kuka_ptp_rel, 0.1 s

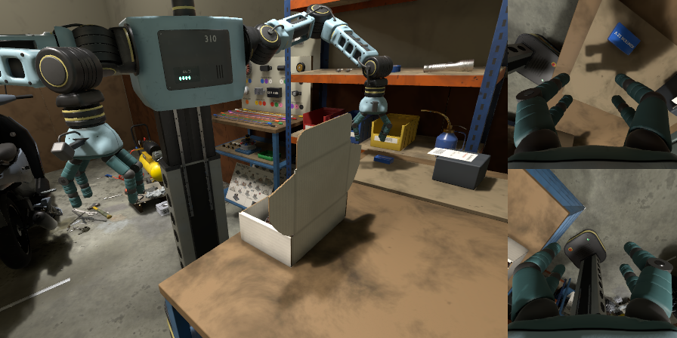R joints 110 87 -118 137 -95 84 -10, 329 -294 1031, 0 1 -100, -50 -86 0, 87, tips 19 -52 131, 19 52 132, -19 51 131, -19 -51 131. L joints 35 112 -64 113 -83 59 47, 300 510 978, 0 0 -100, 73 68 0, 62, tips 18 39 131, 19 -39 131, -19 -39 131, -19 39 131. Torso joints 796. Base. Camera 867 -290 1257, -79 47 -39, 53 85 -6

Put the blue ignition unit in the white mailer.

R: GRIP(86.9)
L: PTP_REL {A1 -0.31, A2 -0.19, A3 -0.12, A4 -2.24, A5 1.34, A6 -0.03, A7 4.57}
